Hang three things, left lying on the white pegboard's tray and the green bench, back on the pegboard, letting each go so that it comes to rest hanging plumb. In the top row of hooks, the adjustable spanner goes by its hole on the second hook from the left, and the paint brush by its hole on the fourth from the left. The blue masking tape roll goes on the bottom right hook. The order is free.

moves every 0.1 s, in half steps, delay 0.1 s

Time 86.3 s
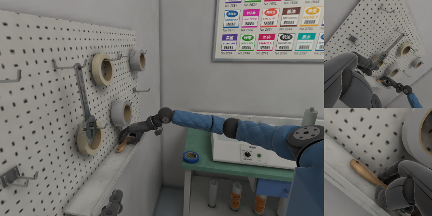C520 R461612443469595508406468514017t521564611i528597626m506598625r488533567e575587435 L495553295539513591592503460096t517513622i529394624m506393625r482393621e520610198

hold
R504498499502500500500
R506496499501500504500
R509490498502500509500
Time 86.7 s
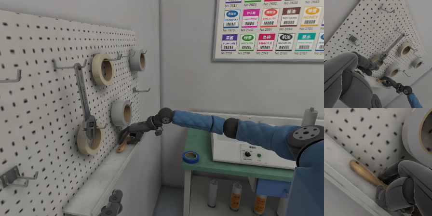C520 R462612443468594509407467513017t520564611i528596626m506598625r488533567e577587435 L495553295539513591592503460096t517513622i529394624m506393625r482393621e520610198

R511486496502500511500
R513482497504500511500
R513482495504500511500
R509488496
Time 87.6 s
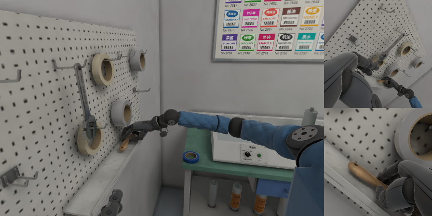C520 R464608443459591511410458513017t520563612i528595626m506598625r488533567e583587438 L495553295539513591592503460096t517513622i529394623m506393625r482393621e520610198

R528480494502500509500
R528482492
R530482492
R535482491500500502500
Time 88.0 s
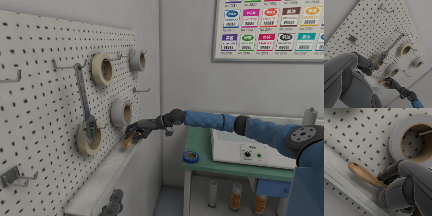C520 R469605442455588512412454512017t520563612i528595626m506598625r488533567e590585439 L495553295539513591592503460096t517513622i529394623m506393625r482393621e520610198

R548478488499504504500
R558470486497512504500
R568454490495518505500
R569438492494522507500
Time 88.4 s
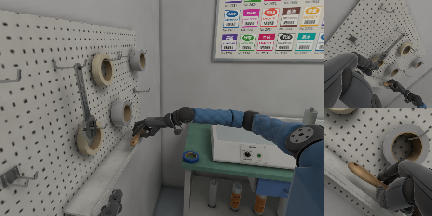C520 R480599440453587513415451518017t520563612i528595626m506598625r488533567e602577442 L495553295539513591592503460096t517513622i529394624m506393625r482393621e520610198

R553420503494524509500
R536406514494526509500
R525398518492526509500
R523398519492526511500
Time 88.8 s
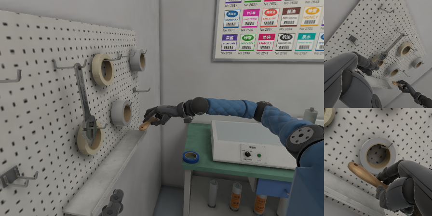C520 R491581442450585519423447537017t520563612i528595626m506598625r488533567e608570442 L495553295539513591592503460096t517513622i529394623m506393625r482393621e520610198

R522398521494526511500
R522398521494526509500
R521398519494526509500e445512501
R521398519494526509500e435504499
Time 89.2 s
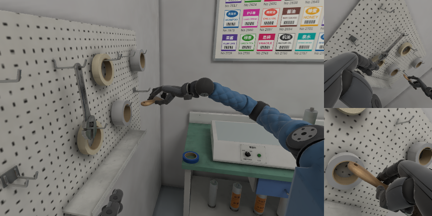C520 R495559447448582524437445554017t520563612i528595626m506598625r488533567e600572442 L495553295539513591592503460096t517513622i529394624m506393625r482393621e519610198

R521398519494526509500e429498495
R520398521494526509500e422484490
R522398521494528509500
R523400519494528511500
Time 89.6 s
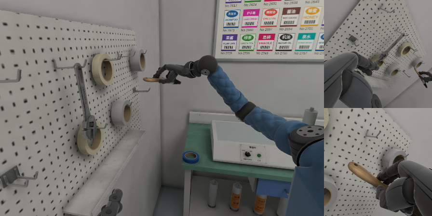C520 R499536453448580530453444568017t520563612i528595626m506598625r488533567e584568440 L495553295539513591592503460096t517513622i529394623m506393625r482393621e520610198

R519400518494526511500
R512400521496526509500
R490418520496520507500
R465438519497514505500
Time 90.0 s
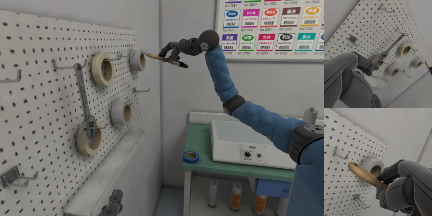C520 R501515458449578536472445579017t520563612i528595626m506598625r488533567e569557435 L495553295539513591592503460096t517513622i529394623m506393625r482393621e520610198

R454464515500508502500
R457484509
R476494505
hold
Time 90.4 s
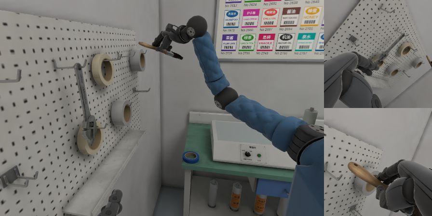C520 R492509461450578537476446581017t520563612i528595626m506598625r488533567e562552430 L495553295539512591592503460096t517513622i529394624m506393625r482393621e520610198

hold
hold
R491510496499504504500
R481522494496506507500
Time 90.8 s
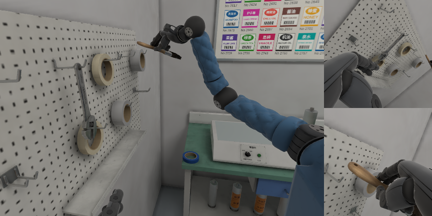C520 R492509461449578537477446581017t520563612i528595626m506598625r488533567e562553430 L495553295539513591592503460096t517513622i529394623m506393625r482393621e520610198

R483524494497504505500
R491518496497504504500
R496512497
R498508498
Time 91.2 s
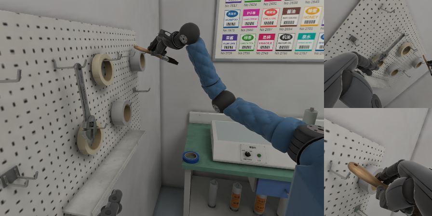C520 R488514461448577537482447583017t520563612i528595626m506598625r488533567e561556430 L495553295539513591592503460096t517513622i529394624m506393625r482393621e520610198

R498506500
R498504500
R498504498
R498506498
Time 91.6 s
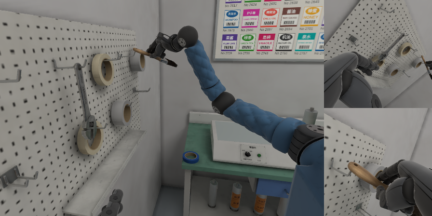C520 R487516461448577537482447583017t520563612i528595626m506598625r488533567e561557430 L495553295539513591592503460096t517513622i529394624m506393625r482393621e520610198

R500506500
R500504500
R498504498
R498506498
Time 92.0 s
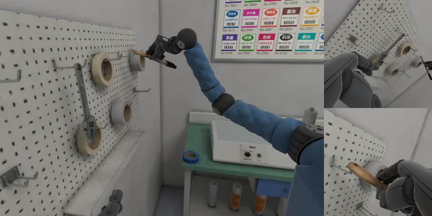C520 R486518461448577537482447583017t520563612i528595626m506598625r488533567e561558431 L495553295539513591592503460096t517513622i529394624m506393625r482393621e520610198

R498506500
R498506500500500502500
R496512499501502515500
R493520496504504528500
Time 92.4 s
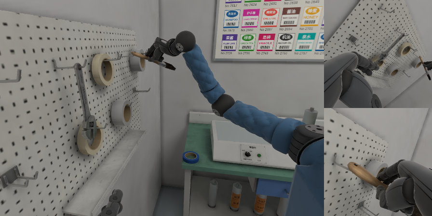C520 R484520461446576537483447583017t520563612i528595626m506598625r488533567e562562431 L495553295539513591592503460096t517513622i529394623m506393625r482393621e520610198

R488524498505504534500
R486522497503504535500
R486520497503504533500e515540505
R484520497503504533500e512538502
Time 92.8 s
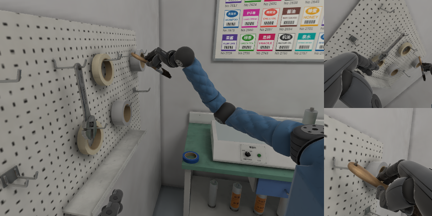C520 R481526461430559541500443582017t520563612i528595626m506598625r488533567e566572433 L495553295539513591592503460096t517513622i529394623m506393625r482393621e521610198

R482518496503504533500e508538500
R480518498503504533500
R480516498503502533500
R478514499503502533500
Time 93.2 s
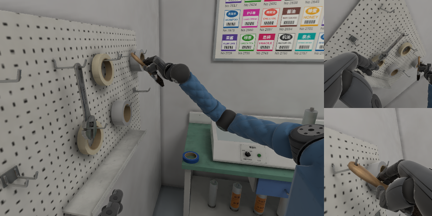C520 R476529461419538544517443580017t520563612i528595626m506598625r488533567e567580433 L495553295539513591592503460096t517513622i529394624m506393625r482393621e520610198

R478512499501502535500
R476510499501502535500
R476508499503502533500
R475508501503502533500
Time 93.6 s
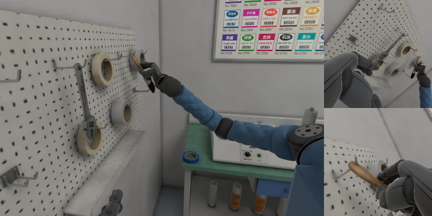C520 R470532462412515546533449579017t520563612i528595626m506598625r488533567e563588429 L495553295539513591592503460096t517513622i529394624m506393625r482393621e520610198

R473506500501502535500e472520476
R474504499499500533500
R482500490489500522500
R487498483479502514500
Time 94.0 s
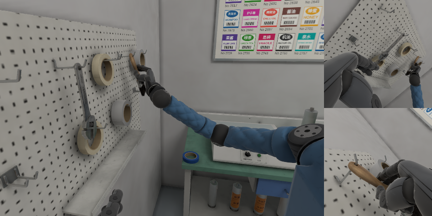C520 R464533462412493547545459579017t520563612i528595626m506598625r488533567e557591424 L495553295539513591592503460096t517513622i529394623m506393625r482393621e520610198

R490494479474502509500
R492494480474500509500
R492494482474500509500
R492492482474500509500
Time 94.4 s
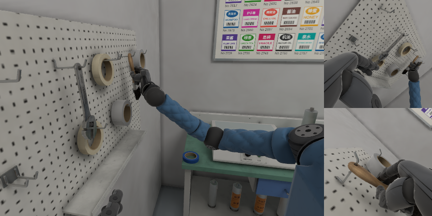C520 R461532458413496548548479585017t520563612i528595626m506598625r488533567e549590417 L495553295539513591592503460096t517513622i529394624m506393625r482393621e520610198

R492490482474500509500
R491490484476500509500
R496494489485500505500
R501496494
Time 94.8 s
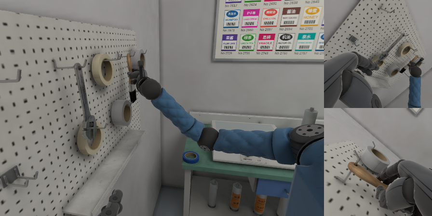C520 R458531454413500549549499587017t520563612i528595626m506598625r488533567e542587412 L495553295539512591592503460096t517513622i529394624m506393625r482393621e520610198

hold
hold
hold
Rt503502498
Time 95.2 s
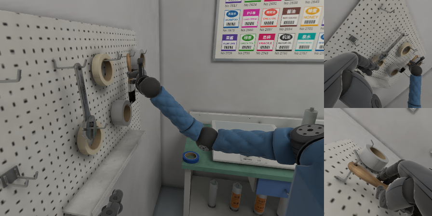C520 R458531454413500549549500587017t520563612i528595626m506598625r488533567e542587411 L495553295539513591592503460096t517513622i529394624m506393625r482393621e520610198

Rt502495503i499493501m500496500
Rt498474512i500501500m500499500r500501500
Rt495455514i501508498m500505500r500503500
Rt496441509i501512497m500509499r499505500
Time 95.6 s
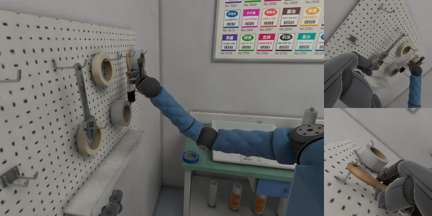C520 R458531454413500549549500587029t520550619i528594627m506597625r487534567e542587412 L495553295539513591592503460096t517513622i529394624m506393625r482393621e520610198

Rt498448500i501510497m500509499r499506499
Rt500465495r500504500
Rr500502500
hold
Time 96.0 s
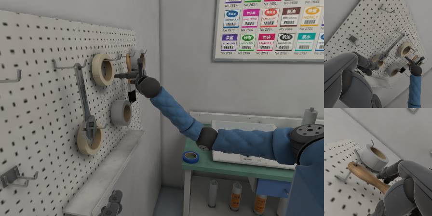C520 R458531454413500549549500587096t517492623i529604624m506606625r487540567e542587411 L495553295539512591592503460096t517513622i529394624m506393625r482393621e520610198

hold
hold
hold
R517498497e509502508
R534498495e516510514
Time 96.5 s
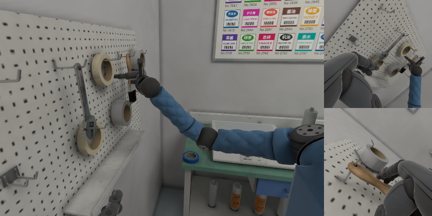C520 R459531454413500549549500587096t517487622i529603624m506607625r487540567e543587412 L495553295539512591592503460096t517513622i529394624m506393625r482393621e521610198

R540496492e518514514
R526498495
hold
hold
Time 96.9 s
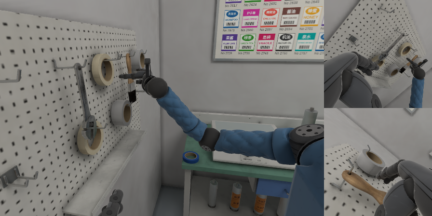C520 R465531453413500549549500587096t517487622i529603624m506607624r487540567e546589414 L495553295539513591592503460096t517513622i529394624m506393625r482393621e520610198

R502496498
hold
hold
hold
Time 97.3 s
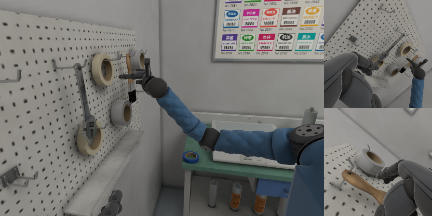C520 R464531453413500549549500587096t517487622i529604624m506607624r487540567e546589414 L495553295539513591592503460096t517513622i529394624m506393625r482393621e520610198

R502498498
R511498498
R549498490
R588496482
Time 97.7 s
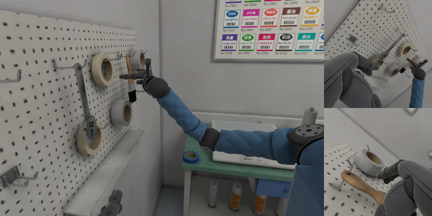C520 R469531452413500549549500587096t517487622i529604624m506607624r487540567e548591416 L495553295539512591592503460096t517513622i529394623m506393625r482393621e520610198

R581496482e536520524
R553496489
R524498495
hold
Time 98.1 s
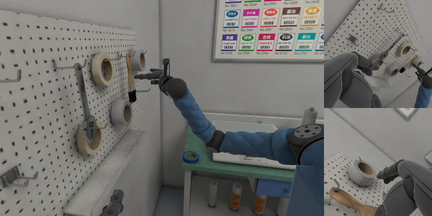C520 R481531450413500549549500587096t517487622i529604624m506607624r487540567e554594420 L495553295539513591592503460096t517513622i529394624m506393625r482393621e520610198

hold
hold
hold
R504496499
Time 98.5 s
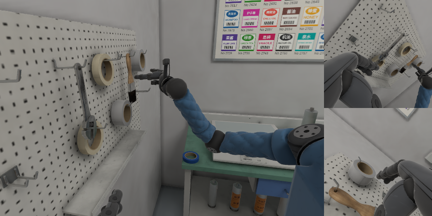C520 R481531450413500549549500587096t517487622i529604624m506607624r487540567e553594419 L495553295539512591592503460096t517513622i529394623m506393625r482393621e520610198

R504496499
hold
R504496499
hold
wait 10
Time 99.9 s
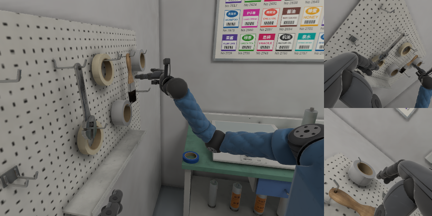C520 R481531450413500549549500587096t517487622i529604624m506607624r487540567e554594420 L495553295539513591592503460096t517513622i529394623m506393625r482393621e520610198

hold
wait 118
R506500499t500502501i500499500m500499500
R522516505499500494500t500513502i499494501m500494500
R540536513498498489500t500519502i499490500m500488500
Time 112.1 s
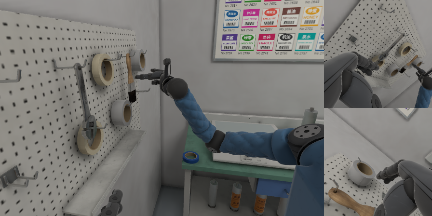C520 R483533450413502549549499587096t517490623i528600625m506605624r487540567e555595420 L495553295539512591592503460096t517513622i529394624m506393625r482393621e520610198

R557552520499496485500t500516501i499491499m500488500
R566564524500496482500t500511500m500488500e583534532
R568570529498496479500t500511500i499494499m500488500e593530532
R563572532499496477500t500514500i499490500m500488500e595526526
